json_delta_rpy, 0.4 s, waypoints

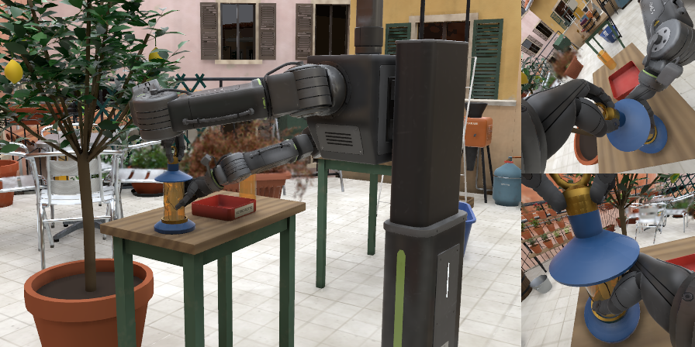R 566 159 74, 26 72 -64, 94 -34 0, 51, tips 13 9 104, 18 72 106, 3 73 105, -11 70 102, -23 70 92. L 563 159 203, 0 0 -100, -34 94 0, 20, tips 13 -24 103, 20 -55 104, 5 -58 105, -8 -34 53, -18 -33 48. Base. Camera -669 1188 448, 65 -74 -18, -75 -66 0

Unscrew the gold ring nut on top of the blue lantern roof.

{"right": {"position": {"x": 0.0, "y": -1.0, "z": -7.4}, "grip": 0.45, "thumb": {"thumb_x": 1.8, "thumb_y": 33.0, "thumb_z": -9.0}, "index": {"index_x": -1.0, "index_y": -20.4, "index_z": -3.1}, "middle": {"middle_x": 0.9, "middle_y": -11.5, "middle_z": -2.1}, "ring": {"ring_x": 0.2, "ring_y": -5.9, "ring_z": -0.9}, "little": {"little_x": 0.0, "little_y": -3.0, "little_z": 0.0}}, "left": {"position": {"x": 0.8, "y": -1.1, "z": -5.5}, "rotation": {"roll": -0.1, "pitch": 0.1, "yaw": 16.2}, "grip": 0.04, "thumb": {"thumb_x": 1.1, "thumb_y": -18.6, "thumb_z": -5.9}, "index": {"index_x": -1.0, "index_y": 6.0, "index_z": -2.0}, "middle": {"middle_x": 0.3, "middle_y": 11.1, "middle_z": -4.0}, "ring": {"ring_x": 0.0, "ring_y": 0.0, "ring_z": -3.5}, "little": {"little_x": 0.8, "little_y": -0.1, "little_z": -3.2}}, "base": {"forward": 0.5, "left": 0.1, "turn_left": 0.0}}
